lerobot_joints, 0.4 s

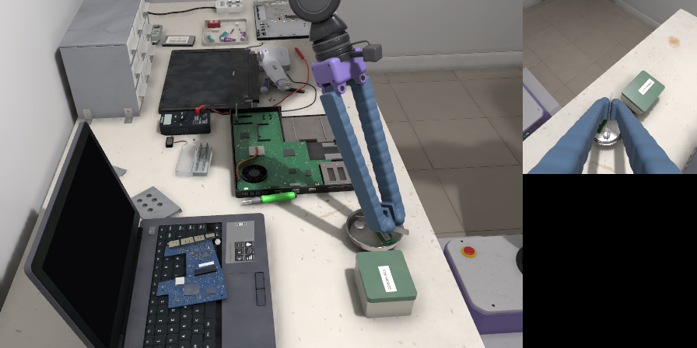R joints -14 55 88 33 55 -137, 673 350 77, -30 38 -87, 79 61 0, 2. Torso joints 193. Camera 930 1051 748, -3 -78 -62, -100 6 -2
{"j1.pos": -14.2, "j2.pos": 54.9, "j3.pos": 87.7, "j4.pos": 32.8, "j5.pos": 54.9, "j6.pos": -137.0, "grip.pos": 1, "t1.pos": 193.3}

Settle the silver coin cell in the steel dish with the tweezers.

{"j1.pos": -9.5, "j2.pos": 55.2, "j3.pos": 92.6, "j4.pos": 47.7, "j5.pos": 53.6, "j6.pos": -140.5, "grip.pos": 0, "t1.pos": 193.4}
